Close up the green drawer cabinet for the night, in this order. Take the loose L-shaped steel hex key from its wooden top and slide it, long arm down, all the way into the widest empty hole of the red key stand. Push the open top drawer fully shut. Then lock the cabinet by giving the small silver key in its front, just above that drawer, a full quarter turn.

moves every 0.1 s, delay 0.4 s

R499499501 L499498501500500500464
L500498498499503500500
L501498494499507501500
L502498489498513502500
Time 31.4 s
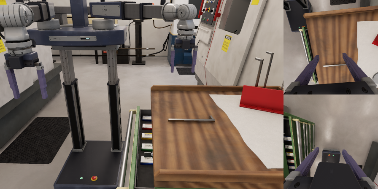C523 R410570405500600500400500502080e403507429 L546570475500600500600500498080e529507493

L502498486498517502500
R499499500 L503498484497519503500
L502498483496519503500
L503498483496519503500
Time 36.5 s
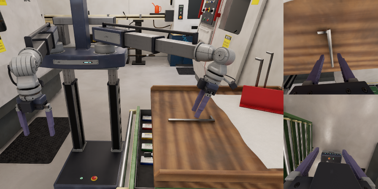C523 R411607405500600500400500502080e403544429 L555603436467594501498500400044e558544455

hold
hold
L499499501
R498500501
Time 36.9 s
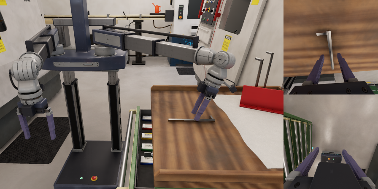C523 R411609405500600500400500502080e403546429 L555605437466594501498500400044e559546455

R499501501 L499500501
R499502500 L499501501
R499502500 L499502500
R499503501 L499502500
R499503501 L499503500
R499504501 L499503501
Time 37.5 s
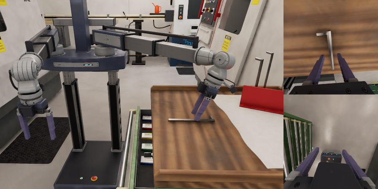C523 R410610405500600500400500502080e403547429 L555606437466594501498500400044e559547455

R499504501 L499504501
R499504501 L499504501
R499504501 L499504501
R499504500 L499504501
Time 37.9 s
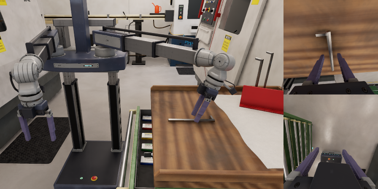C523 R411611405500600500400500502080e403548429 L555608436466594501498500400044e559548455

R499504500 L499504501
R499504501 L499503501
R498503501 L498503501
R499499501 L499498501
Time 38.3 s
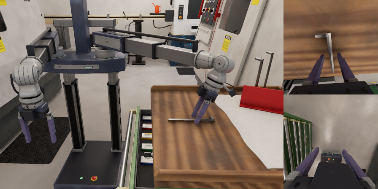C523 R411613405500600500400500502080e403550429 L555610436466594501498500400044e559550455

R499499500
hold
hold
hold
L499498500500500500460
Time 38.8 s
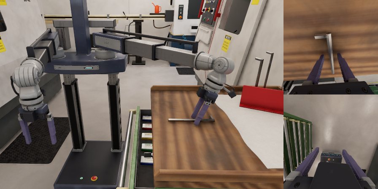C523 R411614405500600500400500502080e403552429 L555611437466594501498500400044e559552455

L499498500500500500460
L499498501500500500460
hold
hold
L499498501500500500462
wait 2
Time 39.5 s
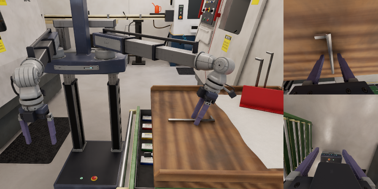C523 R411614404500600500400500502080e403552428 L555611436466594501498500400044e559552455

hold
hold
hold
hold
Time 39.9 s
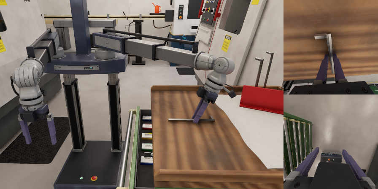C523 R411614404500600500400500502080e403552428 L555611437465594501498500400012e559552455

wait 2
R499495501e500496500 L499494500e499496500
R499487501e500489500 L499487500e499489500
R499478501e500481500 L498478501e499481500
R499470501e500476500 L498470501e501476500
R499465501e500474500 L498464501e504474500
R499466501e500474500 L499466501e504474500
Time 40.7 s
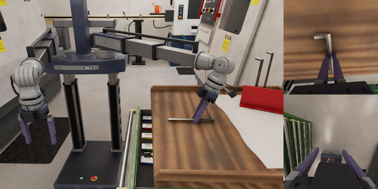C523 R411614404500600500400500502080e403551428 L555610436465594501498500400011e559551455

R499467501e500474500 L500467501e502474500
R499466501e500475500 L499467501e501475500
R499469501e500475500 L499469501e499475500
R499474501e500475500 L499475501e496475501
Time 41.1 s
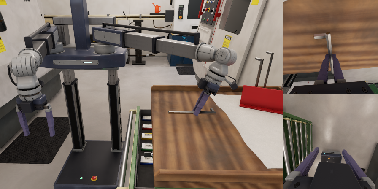C523 R411605404500600500400500502080e403543428 L555601436464593501498500400011e560543455

R499483501e500485500 L499484501e496485501
hold
hold
hold
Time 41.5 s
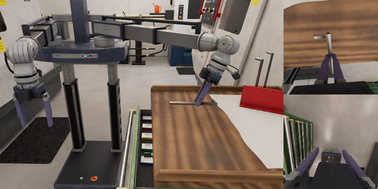C523 R411595404500600500400500502080e403533428 L555591436464593501498500400011e560533455

hold
R498499501
L501499503500499498500
L506502508502498494500
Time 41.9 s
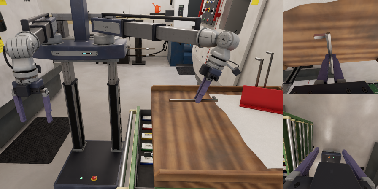C523 R411592404500600500400500502080e403529428 L555588436466594501498500400011e559529455

L512505515504497489500
L518506520505496484500
L521505523506496482500
L523502524507495481500
L524500524507495480500
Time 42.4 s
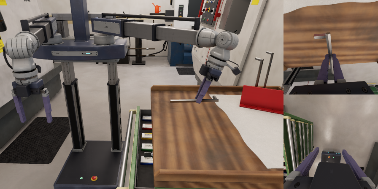C523 R411592404500600500400500502080e403529428 L556589438470595502499502400011e559529455

L524497524507495480500
L524494525507496480500
L523491525507495481500
L523489525506495480500
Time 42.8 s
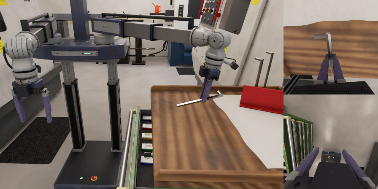C523 R411592404500600500400500502080e403529428 L565592446492599509506509401011e554529459

L523486524506495480500
L523483525505495480500
L523481524505495481500
L523479525505495481500
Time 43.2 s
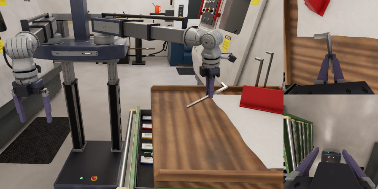C523 R411592404500600500400500502080e403529428 L574590455516597518516515402011e548529463

L523476525505495480500
L523474526504495480500
L523472527503495480500
L523470528503494480500
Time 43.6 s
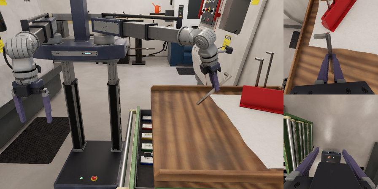C523 R411592404500600500400500502080e403529428 L584585464539588526526516405011e543529467

L523469527503494480500
L524466527504494480500
L524464528504495480500
L524463527504495480500
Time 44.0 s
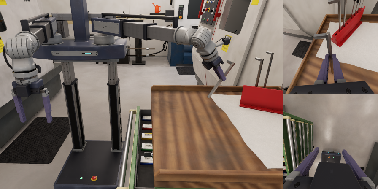C523 R411592404500600500400500502080e403529428 L593576474558574533536513408011e540529471

L524461527504495480500
L522463523504496481500
L517469518504497485500
L510479511503498491500
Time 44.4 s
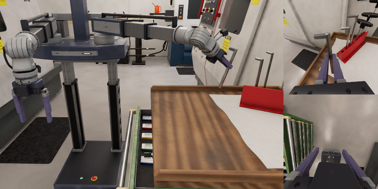C523 R411592404500600500400500502080e403529428 L602564484572556541546507411011e540529476

L504488506502499495500
L500494502
hold
hold
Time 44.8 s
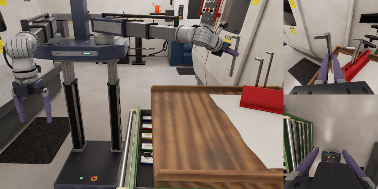C523 R411592404500600500400500502080e403529428 L611553492580537547551500414011e543529480

hold
hold
L497498501
hold
L497497501
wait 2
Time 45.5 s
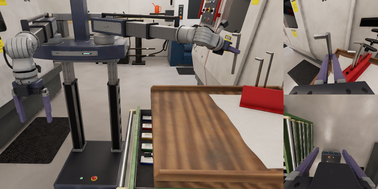C523 R411592404500600500400500502080e403529428 L612551492581534548551500414011e543529481

hold
R499500501 L498499501
R499506501e500507500 L498505501e500507501
R499515501e500516500 L498514501e500516501
R499524500e500523500 L499522501e500523501
R499528500e500526500 L499526501e500526501
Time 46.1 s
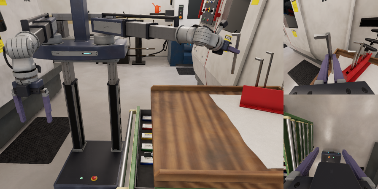C523 R411592404500600500400500502080e403529428 L611551492581534548551500414011e543529481

R499527500e500526500 L499525501e500526501
R498522501e500523500 L498520501e499523500
R498514501e500515500 L498511501e499515500
hold
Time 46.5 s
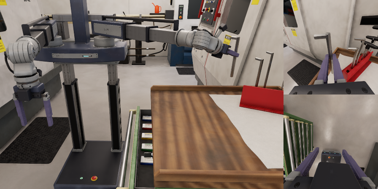C523 R411597405500600500400500502080e403534428 L611556492581534548551500414011e543534481

hold
hold
hold
L502495496498500497500
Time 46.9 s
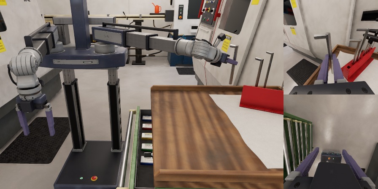C523 R411606404500600500400500502080e403543428 L611565493581534548551500414011e543543481

L505492491495500494500
L510490486492500491500
L513490484490500490500
L517494482490500492500
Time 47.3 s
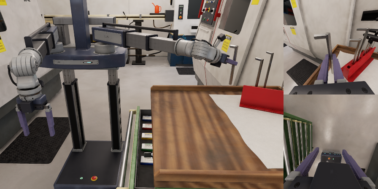C523 R411606404500600500400500502080e403543428 L611565493581534548551500414011e543543481

L519498481492501495500
L517500484495500498500
L513500487498500500500
L507501493499501501500
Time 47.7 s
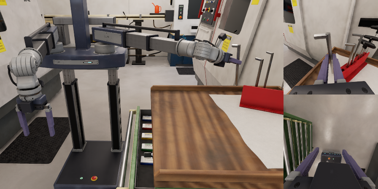C523 R411606404500600500400500502080e403543428 L615562488584531545551488415011e545543478

L503502498499501502500
L500501502
L499500502499500501500
L499499503
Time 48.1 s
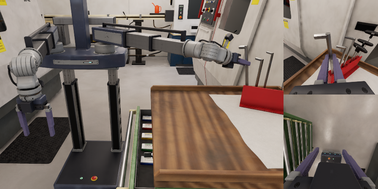C523 R411606404500600500400500502080e403543428 L621563481585531543550479416011e551543473

L498499504
L498500505
L498499504501500501500
L500498499504500502500
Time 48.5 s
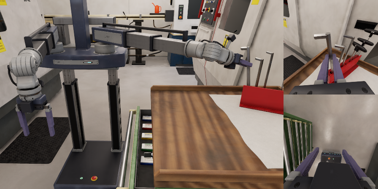C523 R411606404500600500400500502080e403543428 L623564481585533542550479416011e552543473

L502498495508500504500
L504499491511500506500
L504499489511500507500
L504499490509500506500
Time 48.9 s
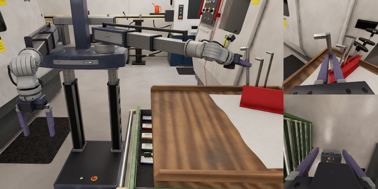C523 R411606404500600500400500502080e403543428 L623564482584534542550479416011e552543474

L503498492507500504500
hold
hold
hold
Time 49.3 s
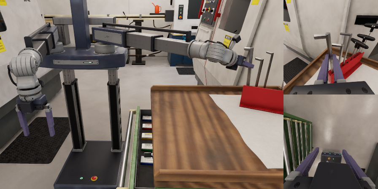C523 R411606404500600500400500502080e403543428 L624565479582534546551492414011e555543469

hold
hold
hold
L500497501
hold
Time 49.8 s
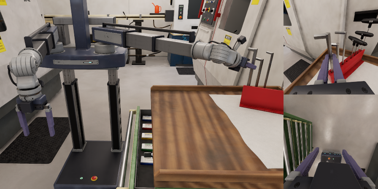C523 R411606404500600500400500502080e403543428 L625565477581534548551500414011e557543465

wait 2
L499498501
R499503501e500505500 L499502501e500505500
R499511501e500513500 L498510501e499513500
R499521501e500520500 L498519500e500520500
R499528501e500525500 L498527500e500525500
R499532500e500526500 L499530500e501526501
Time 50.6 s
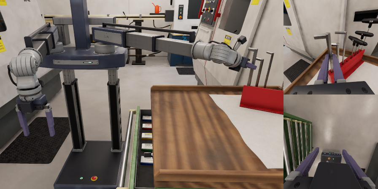C523 R411606404500600500400500502080e403543428 L626565477581535548551500414011e557543465

R499530501e500526500 L499528501e501526501
R499529501e500525500 L498525501e500525500
R499525501e500525500 L498520501e499525500
R499516500e500517500 L498512501e499517500
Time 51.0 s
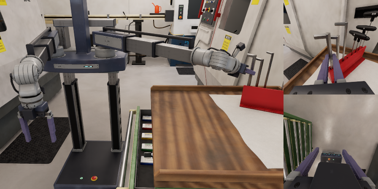C523 R411613405500600500400500502080e403549429 L626573477581535548551500414011e557549465

hold
hold
R499498501
hold
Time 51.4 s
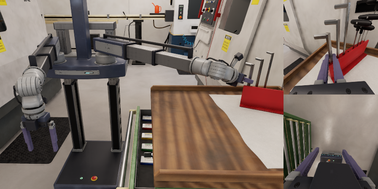C523 R411623405500600500400500502080e403559429 L626583477581535548551500414011e557559465

hold
L499499501500500500510
L499499501500500500508
hold
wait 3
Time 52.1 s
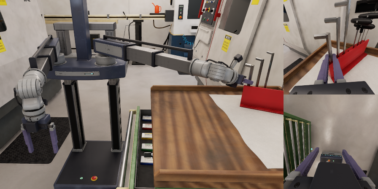C523 R411624404500600500400500502080e403561428 L626583477581534548551499414011e557561465

hold
hold
hold
R504499504499498500460 L487497493
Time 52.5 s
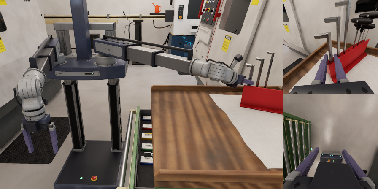C523 R411624404500600500400500502080e403561428 L626583477581534548551499414019e557561466

R511499508498496499460 L475497488
R518499512497493499460 L462496494498499498500
R521499514497492499460 L458495510495498496500
R524498516496491499460 L459494528493497494500
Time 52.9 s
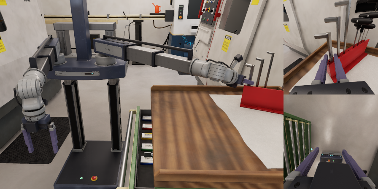C523 R411624404500600500400500502080e403561428 L626583477581534548551499414019e557561466

R525498516496491499460 L463495542491496493540
R524498516496491498460 L470497551489495493500
R524498515496491498460 L476500555488495494500
R524498515495491498500 L483504557487495496500
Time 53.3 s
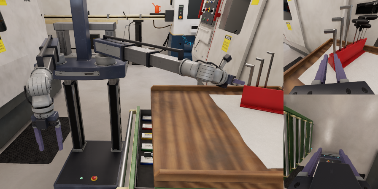C523 R418624409501600497400501494054e408561434 L612583476581533548552495415019e547561465

R524498515495491499500 L489509557486495498500
R524498515496491499500 L495515557485495501500
R524498515496491499500 L498520557485495503500
R525498515496491498500 L499525555484495506500
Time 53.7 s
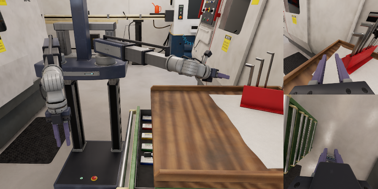C523 R427624414503600492402502482018e415561442 L602582495581533548556478420033e535561482

R525497515496491498500 L498528552483495508500
R525497515496491498500 L495530547482496509500
R524497515496491498500 L492529543482496510500
R524497516496491498500 L487528537482496510500
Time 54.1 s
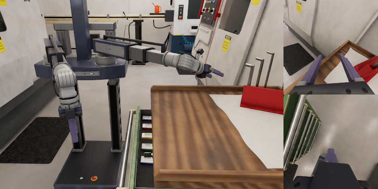C523 R437623420506599487405501470000e421561450 L600589516578543545561465429059e532561502

R524497516497491498500 L484527533482496510500
R525497516497490498500 L480526528482496510500
R524497515497490498500 L478524525483496511500
R524497516496490498500 L476523521483497511500
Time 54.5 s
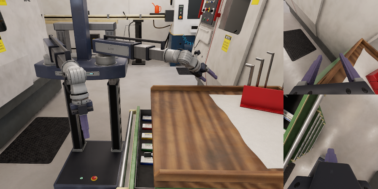C523 R446623425510598482409502459000e427561457 L599600534569561538569457442059e534561522

R523497515496491498500 L476520517483497511500
R523496516496491498500 L475518513483498512500
R523496515496491498500 L476517509483499512500
R523496515496491498500 L479514506484500513500
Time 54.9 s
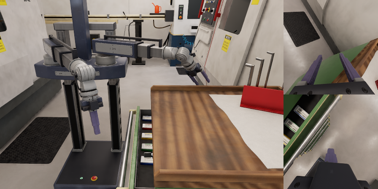C523 R456622431514597480415502448000e433561464 L592610544558577525578455456059e533561539

R523496515496491498500 L483511503484502513500
R519497513497493498500 L489508501487503511500
R513497509498495499500 L494504500491503508500
R506498504
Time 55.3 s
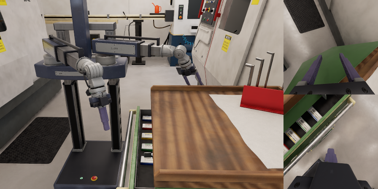C523 R465621437519595477422500438000e438561471 L583617549545589507585459467059e531561552

R502499501
L499499499500500500500
hold
L499498500
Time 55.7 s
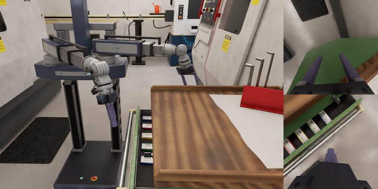C523 R472620441523594475427499431000e442561477 L580620550534594492589466470059e534561561

hold
hold
R498499500
hold
R498499500
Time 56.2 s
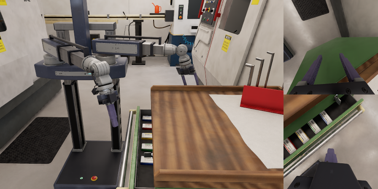C523 R473620442523594475427499431000e443561477 L579620549533594492589466470059e534561561

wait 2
R499501500 L499501500
R499507500e500508500 L499506500e501508501
R499515500e500516500 L499515500e501516500
R499524500e501522499 L499524500e502522500
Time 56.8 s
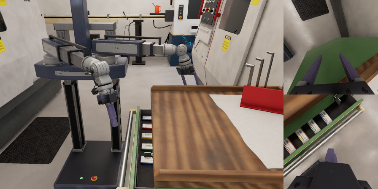C523 R472620442523594475427499431000e442561477 L579620550533594492589466470059e534561561

R499530500e502526497 L499530499e504526499
R499531499e503526497 L499531499e504526499
R499531499e502526498 L499531500e503526500
R499529500e501525500 L499529500e501525501
